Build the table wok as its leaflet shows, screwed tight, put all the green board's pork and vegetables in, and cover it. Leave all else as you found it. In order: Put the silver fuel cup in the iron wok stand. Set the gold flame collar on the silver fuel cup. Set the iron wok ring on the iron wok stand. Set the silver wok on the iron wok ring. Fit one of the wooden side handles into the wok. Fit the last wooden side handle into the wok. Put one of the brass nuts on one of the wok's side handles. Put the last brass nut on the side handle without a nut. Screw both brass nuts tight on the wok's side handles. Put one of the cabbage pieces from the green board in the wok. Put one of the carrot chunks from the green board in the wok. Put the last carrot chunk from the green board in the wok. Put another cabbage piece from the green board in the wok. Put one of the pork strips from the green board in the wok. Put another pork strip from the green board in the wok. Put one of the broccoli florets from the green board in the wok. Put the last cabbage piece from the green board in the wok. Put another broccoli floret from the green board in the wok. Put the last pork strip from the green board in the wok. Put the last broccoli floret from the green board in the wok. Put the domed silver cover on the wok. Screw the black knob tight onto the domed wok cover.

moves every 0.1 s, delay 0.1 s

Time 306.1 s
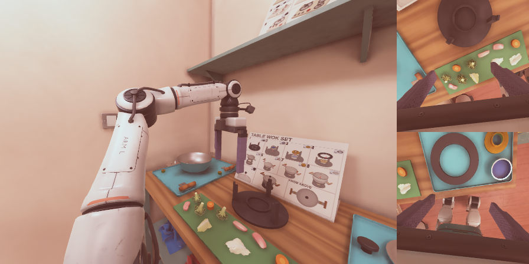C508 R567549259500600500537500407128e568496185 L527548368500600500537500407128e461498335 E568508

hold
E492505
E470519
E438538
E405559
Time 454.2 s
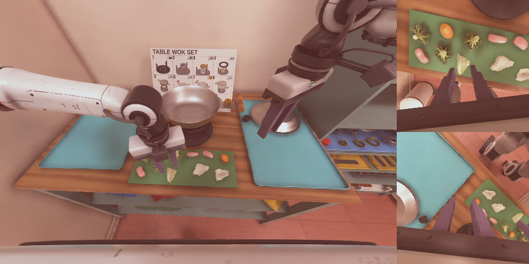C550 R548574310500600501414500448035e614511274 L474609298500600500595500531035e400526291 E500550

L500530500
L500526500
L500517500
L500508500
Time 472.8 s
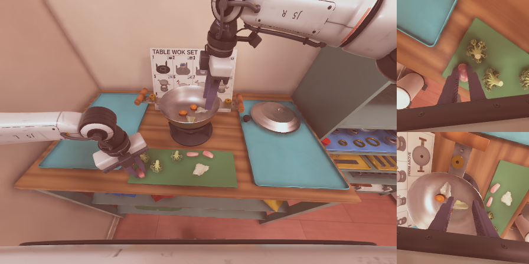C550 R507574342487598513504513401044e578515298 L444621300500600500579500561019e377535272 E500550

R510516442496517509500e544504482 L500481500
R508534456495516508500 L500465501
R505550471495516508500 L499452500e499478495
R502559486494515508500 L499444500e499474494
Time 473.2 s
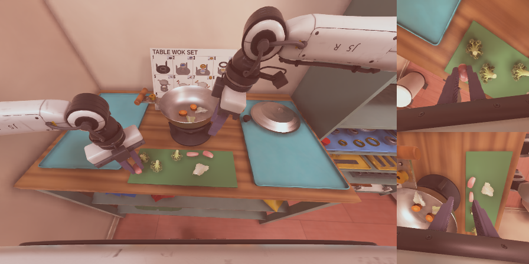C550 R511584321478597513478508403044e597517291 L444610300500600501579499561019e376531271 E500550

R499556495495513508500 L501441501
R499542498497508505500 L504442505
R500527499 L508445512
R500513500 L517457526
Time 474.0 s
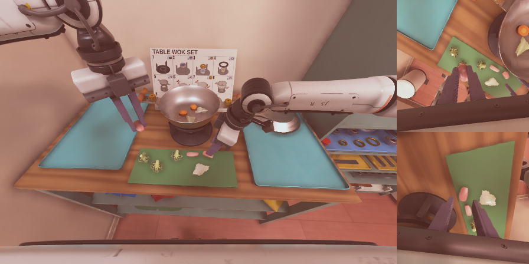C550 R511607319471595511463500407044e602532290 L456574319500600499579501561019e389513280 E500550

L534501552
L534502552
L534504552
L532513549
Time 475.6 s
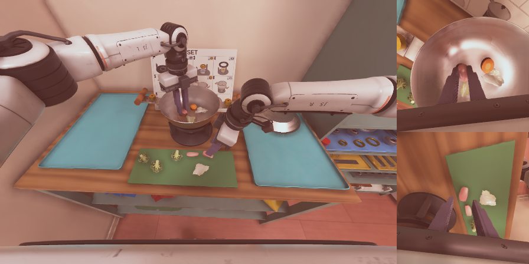C550 R511608319471595511463500407044e602532290 L482596358500600500579500561019e432526301 E500550

R495519503 L500498500
R494522503 L499488500
R494521503 L499476499
R495516502 L500470499
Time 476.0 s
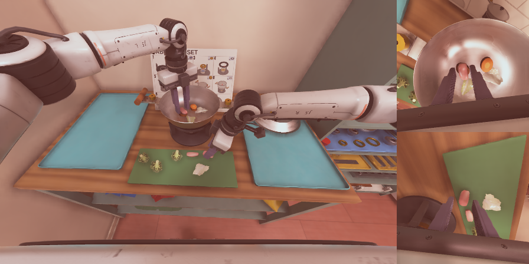C550 R509617320471595511463500407044e599536292 L482592358500600500579500561033e432525301 E500550

R497510502 L500471499
L500483500
R500501500
hold
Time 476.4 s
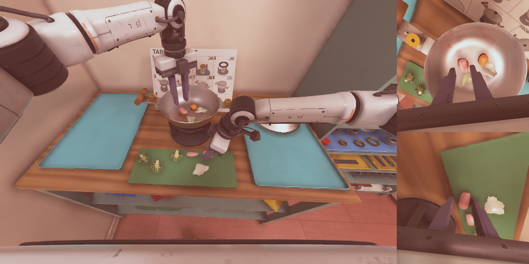C550 R507620320471595511463500407044e597538293 L482583358500600500579500561033e433520301 E500550

hold
L500500500
R500501500500500500460
R500501500500500500460
R500501500500500500460
hold
R500501500500500500475
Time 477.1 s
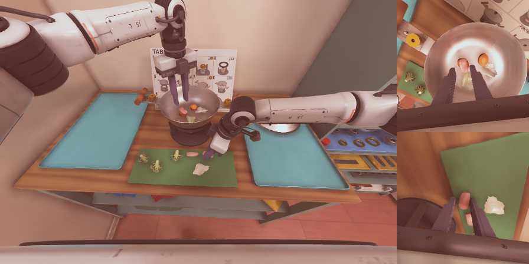C550 R507620320471595512463500407026e597539293 L482583358500600500579500561033e433520301 E500550

hold
hold
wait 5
R502492499 L499491499500500500534
R505480498e506486497 L495483495e494487497
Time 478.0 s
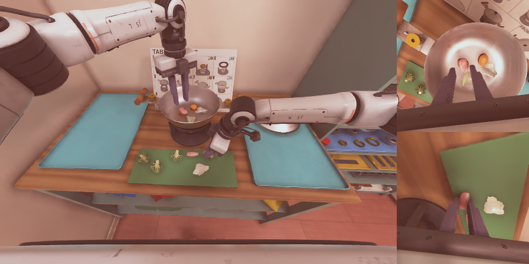C550 R507620320471595512463500407021e597538293 L482583358500600500579500561033e433520301 E500550

R507461498e508476495 L481479483
R508447497500500498500 L465481470
R506438497500500496500 L455489462
R503436499499500494500 L451497457
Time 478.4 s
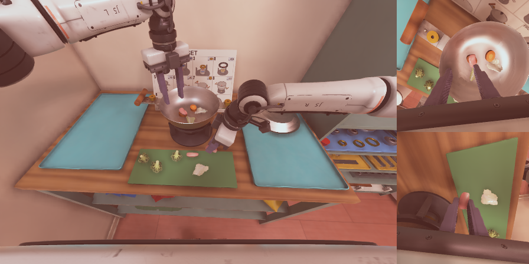C550 R510609320471595512463500407021e600530291 L476577353500600501579500561050e421515297 E500550

R500437509499500494500 L452500455
R495442522500500494500 L454500453
R490459540500500493500 L460504450
R486480554500501493500e453487516 L467511449
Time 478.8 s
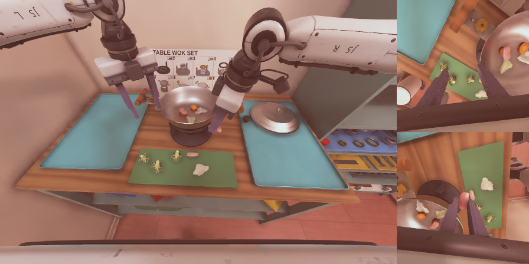C550 R511582322479597512463503407021e595517291 L456575335500600502579499561067e394515285 E500550

R485504559501501494500e451499516 L479532462e471515476
R486523556502501494500e453510515 L490552478e484519488
R491542541502500495500 L497561490
R496552524502500496500 L499558496
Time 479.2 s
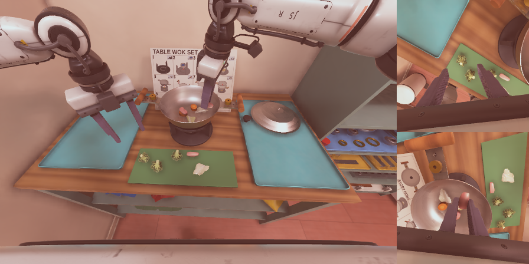C550 R504577347490599511462506408021e575515299 L444587316500600501579499561067e381520274 E500550

R499544511 L500544498
R500530504501500499500 L500527499
R500515501 L500512500
L500504501
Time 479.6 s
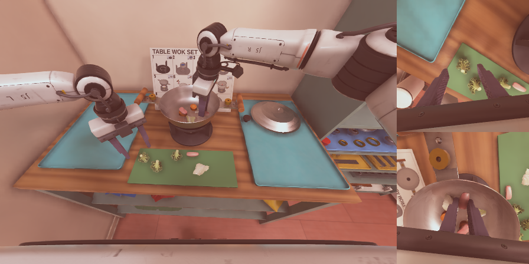C550 R503593353493599512463509408021e569523301 L444605314500600500579500561067e381528275 E500550

hold
hold
R500500500500500500514 L500505499
L500513499
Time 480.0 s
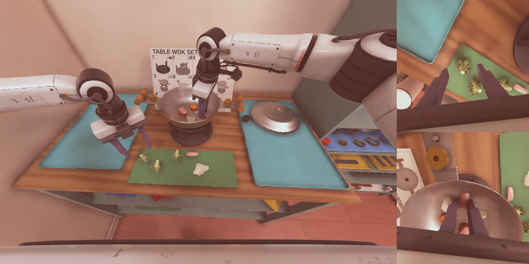C550 R503596353494599512463509408021e569524301 L444607315500600500579500561067e381529275 E500550

L500523500
R500498500 L500529500
R501488498 L500526500e502506503
R501475497 L500517500e503504503
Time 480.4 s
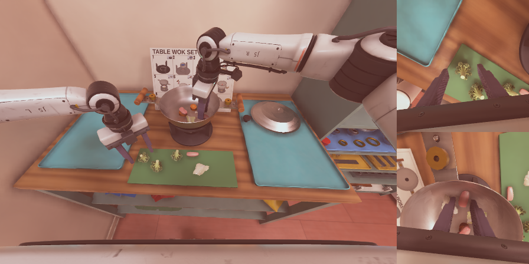C550 R503595353494599512463509408035e569524301 L444616314500600500579500561067e381532276 E500550

R501469496 L500508500
R501472496
R501482498
hold
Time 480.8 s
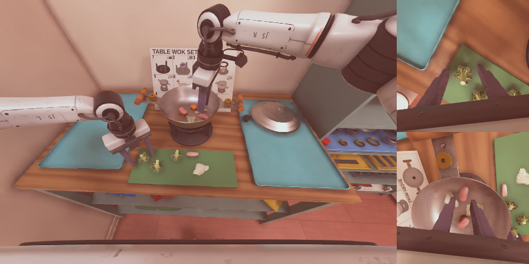C550 R504584352493599513463509408035e570518300 L444621314500600500579500561067e382534277 E500550

hold
hold
R501492498 L500500500500500500460
R505484495500498499500 L500500500500500500460
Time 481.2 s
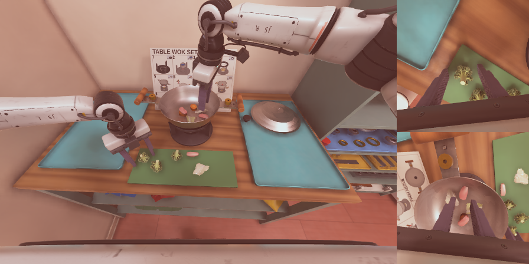C550 R504582351494599512463509408035e570518300 L444621314500600500579500561067e382533277 E500550

R517479487500486498500 L500500500500500500460
R529481478499474496500
R539487472499467495500 L501499500500500500460
R543495470499463495500 L500498500500500500490
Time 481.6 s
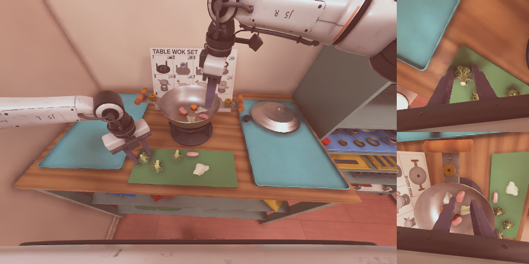C550 R511575346494599511482510402035e577514297 L444621315500600500579500561041e382534277 E500550

R545499469498462495500 L500491500500500500490
R546500469498462495500e543503480 L500482500500500500490
R545500469498462496500e541503477 L500466500
R545501468497463496500 L500451500
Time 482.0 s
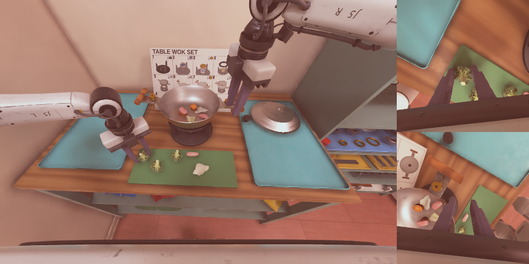C550 R530573333496600508537509408035e597515290 L444617314500600500579500561040e381532276 E500550

R545501468497463496500 L499444499
R545501468497462496500 L500442500
R544501469497463497500 L505442503e509473503
R541501472496466498500 L513445508
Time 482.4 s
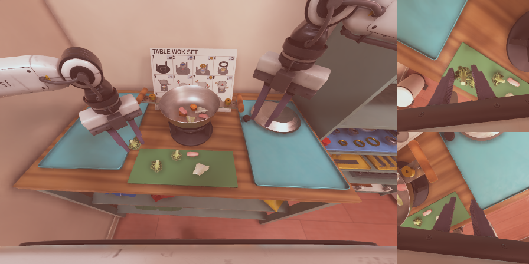C550 R547573321498600505577505436035e614518278 L443597314501600501579499561040e380524273 E500550

R531501479497474498500 L526457518
R520501487498484498500 L538472527
R509500494499492499500 L546487532
R503500498 L549496534
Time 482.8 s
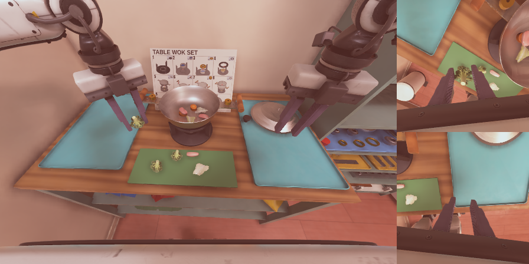C550 R563574310500600501597501477035e623522268 L454575322500600500579500561040e391514282 E500550

L550501535501500500500
L550504535
L547513533e553504520
L543524530
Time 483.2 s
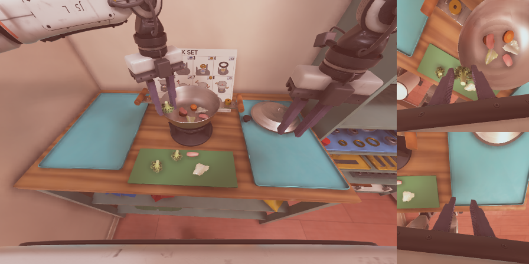C550 R563574310500600500598500479035e623522267 L475574336499600499579501561040e414513295 E500550

L530538522
L517547513
L506541506
L501527502
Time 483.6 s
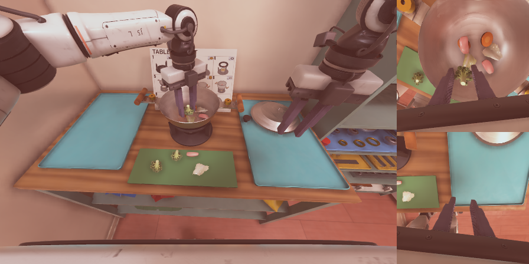C550 R563573310500600500598500479035e623522267 L489589345499600499579501561040e430520300 E500550

L499513501
hold
hold
hold
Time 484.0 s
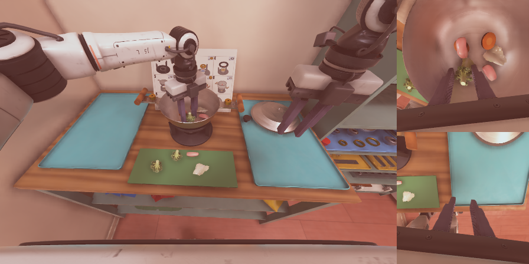C550 R563573310500600500598500479035e623522267 L489596346500600500579500561040e430524301 E500550

L500500500500500500514
hold
hold
hold
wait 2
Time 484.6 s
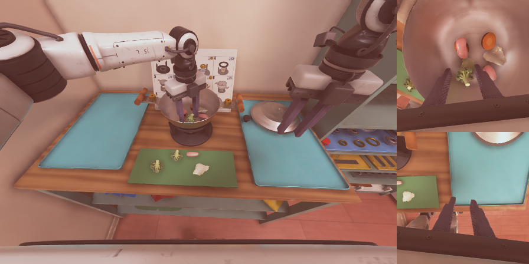C550 R563573310500600500598500479035e623522267 L489596346500600500579500561054e430524301 E500550

L500498499
L500488499
L500476500
L499470500
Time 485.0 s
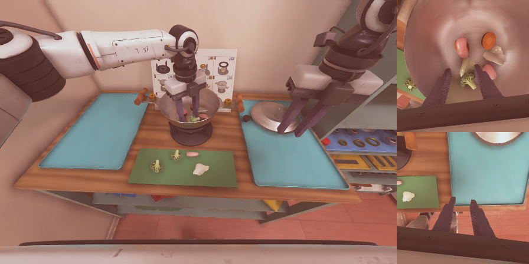C550 R563573310500600500598500479035e623522267 L489594346500600500579500561054e429523301 E500550

L499472500
L500483500
L500494500
hold
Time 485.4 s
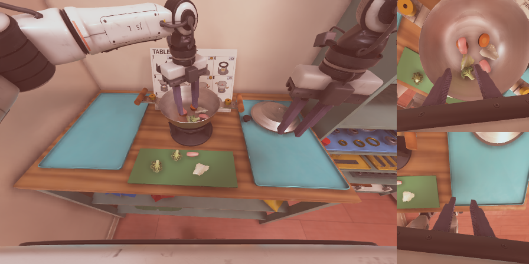C550 R563573310500600500598500479035e623522267 L489583346500600500579500561054e430518300 E500550

hold
R492504499500500500527 L499492499
R482509498500501500500 L495483498500501500500
R469517496501507498500e484495520 L479478492500504500500
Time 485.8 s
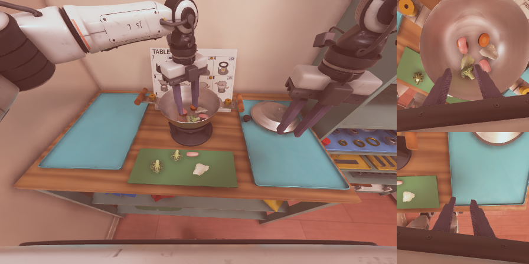C550 R563574310500600500598500479035e623522268 L489582346500600500579500561054e430517300 E500550

R457523495502514497500 L462480485500508500500
R449526494503518497500 L449487481500510500500
R447528494504519497500 L444495478499511500500e445497479
R447528495504519498500 L443499477499511500500
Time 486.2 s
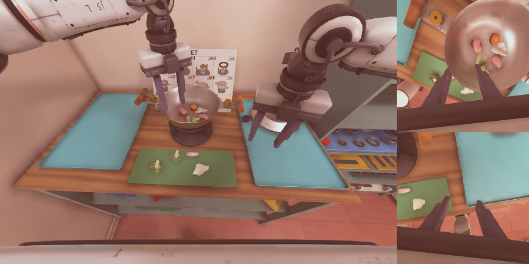C550 R545583308504600503593497462062e613521280 L475574340500600501585500553054e415514295 E500550

R446528494504519498500 L443500476499511500500
R446527494505520498500e443502531 L443501477499511501500
R447527494506520498500e439505526 L442501477499512501500
R449527495505518499500e440509520 L442501477499512501500
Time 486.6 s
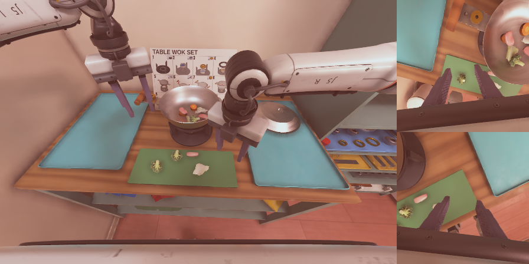C550 R522596305510599507578496437062e590522295 L450573330500600501592499538054e392515283 E500550

R452525495505516500500e444509513 L443501477499511500500
R463518497503510500500e458507507 L445501477499511500500
R477512498e475507503 L449500479499510501500
R490505499e490504501 L462499485500507501500
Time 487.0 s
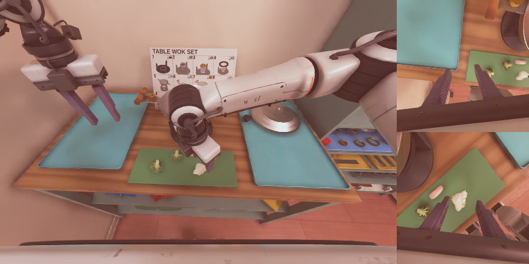C550 R502606303515598510562499421062e566525302 L426573320501600500598499522054e375520266 E500550

R497502500e500503501 L476500490500505501500
R500500501501500501500 L489500495
L497501499
hold
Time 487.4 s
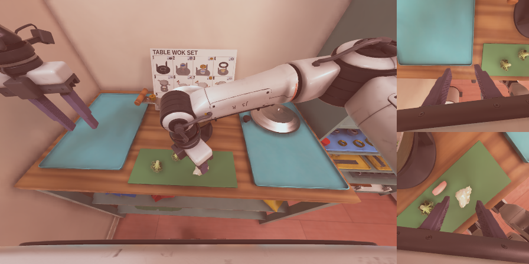C550 R499608302514598511561500421062e563527302 L414574315500600501599500513054e369523256 E500550

hold
R500503501
R501507501
R502514501
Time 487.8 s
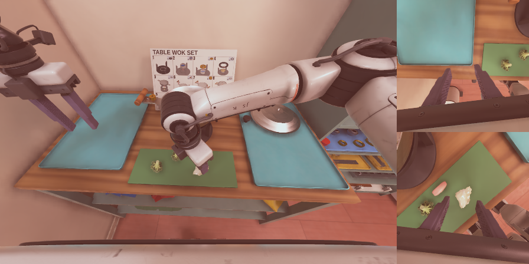C550 R499608303514598511561500421062e563527302 L414574315500600500599500514054e369523257 E500550

R503520502
R503523503
R503522503
R502516502
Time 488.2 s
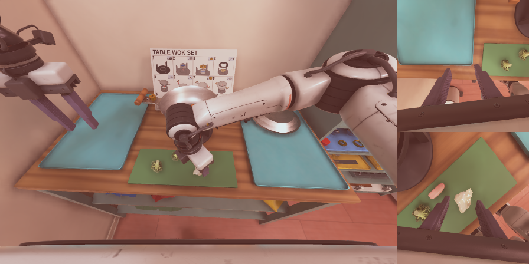C550 R500616303514598511561500421062e563531302 L414574315500600500599500514054e369523257 E500550

R502510501
R500505501
R500502500
hold
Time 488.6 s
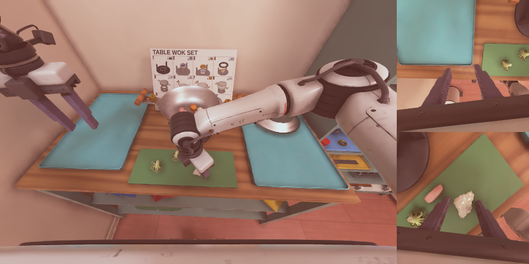C550 R501621304514598511561500421062e563534303 L414574315500600500599500514054e369523257 E500550

hold
R500501500500500500460
R500501500500500500460
R500501500500500500460
hold
R500501500500500500460
R500501500500500500490
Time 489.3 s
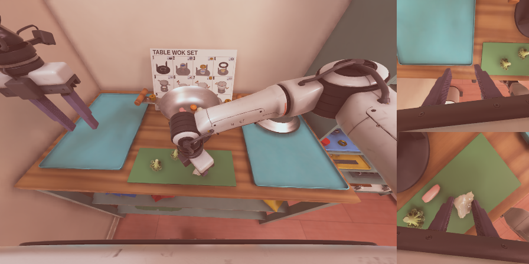C550 R501621304514598511561500421043e564534303 L414574315500600500599500514054e369523257 E500550

R500501500500500500490
R500501500500500500490
R500501500500500500490
hold
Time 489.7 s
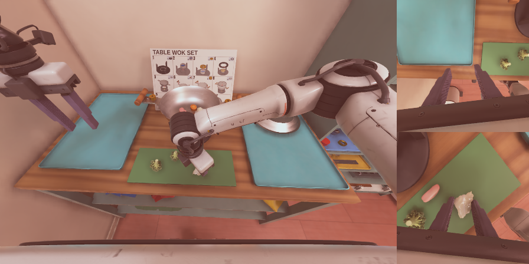C550 R501621304514598511561500421041e564534303 L414574315500600500599500514054e369523257 E500550

R499496500
R498488499
R497473497
R496456497
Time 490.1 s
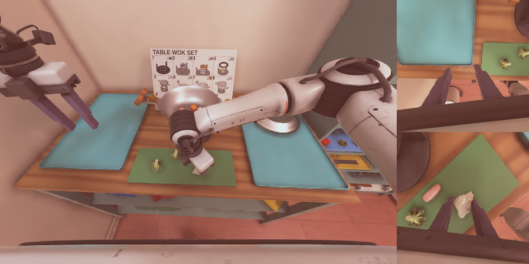C550 R501619304514598511561500421041e564533302 L414574315500600500599500514054e369523256 E500550

R496445498499498501500
R497441498499496502500
R498441504499495503500
R500442513500495503500
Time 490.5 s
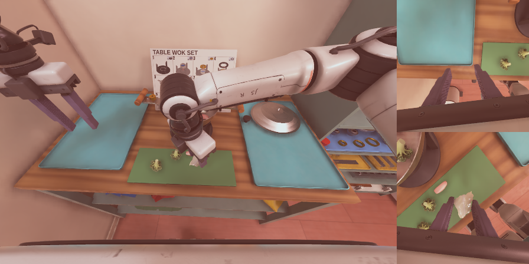C550 R499597303511599511564501423041e566522301 L414574315500600500599500514054e369523257 E500550

R502452527500495503500
R503468543500495503500
R504483555500495503500
R505493561500495503500
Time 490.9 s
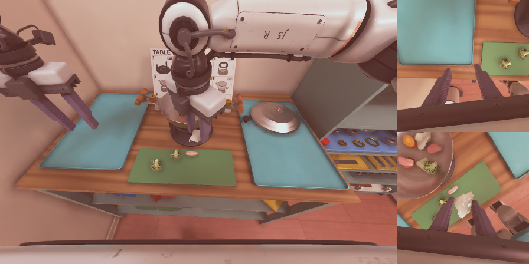C550 R499576314505599511570504428041e570514299 L414574315500600501599500514054e369523257 E500550

R504499562501495503500
R504501563502495503500
R504506562502495503500
R504514560502495503500
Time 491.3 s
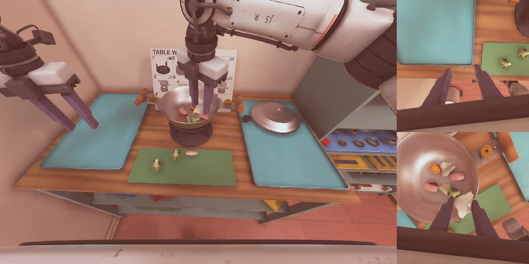C550 R501574340500599510575507434041e568517300 L414574315500600501599500514054e369523257 E500550

R503527550502495503500
R502541535503496503500
R501543520503497502500
R500533509
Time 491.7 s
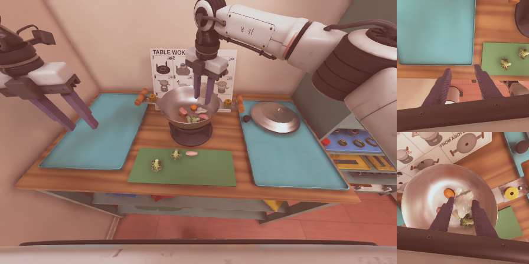C550 R503585361494599511579511439041e561525302 L414574315500600501599500514054e369523257 E500550

R499519503
R499508501
hold
hold
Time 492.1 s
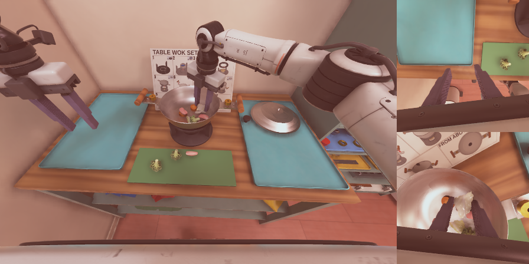C550 R503594364494599513579513440041e561530302 L414574315500600500599500514054e369523257 E500550

R500501499500500500514
hold
hold
hold
R500498500
